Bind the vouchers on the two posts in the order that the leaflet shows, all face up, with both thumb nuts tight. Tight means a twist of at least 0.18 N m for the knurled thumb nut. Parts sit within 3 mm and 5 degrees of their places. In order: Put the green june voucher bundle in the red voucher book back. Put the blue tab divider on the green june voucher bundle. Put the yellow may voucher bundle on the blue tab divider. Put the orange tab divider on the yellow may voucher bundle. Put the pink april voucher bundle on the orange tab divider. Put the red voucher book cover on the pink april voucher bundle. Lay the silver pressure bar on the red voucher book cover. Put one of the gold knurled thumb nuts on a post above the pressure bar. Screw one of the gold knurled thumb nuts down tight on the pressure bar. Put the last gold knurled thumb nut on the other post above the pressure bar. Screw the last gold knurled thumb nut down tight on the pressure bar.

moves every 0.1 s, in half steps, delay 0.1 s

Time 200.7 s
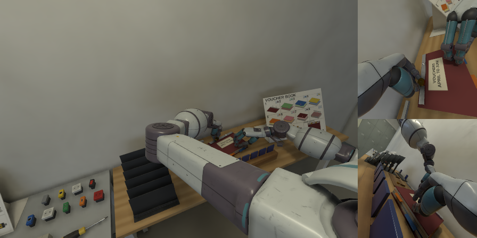C533 R575690447444582513420443519007t523544653i533571655m509572654e699657353 L544688469499600502441501419002t516448649i531418656m509434651e477592355

Lt507484494i500520494m499505498
Rt497489503 Lt506498499i501512496m500496500
Lt505516503i502499498m500487502
Lt505523504i502494499m500487502
Lt505524504i502494499m500483503
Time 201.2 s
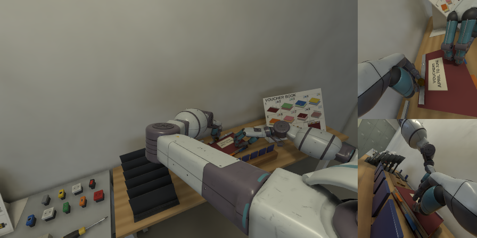C533 R575690446444582513420443519006t522546654i533571655m509572654e699657353 L544688468499600502441501419007t517451650i531418655m509430652e477592355

Rt497488502 L517504488495506497500t504520503i503496500
Rt497488502 Lt503515501i503500499
Lt502510500i504502499
Lt501506500i504503499
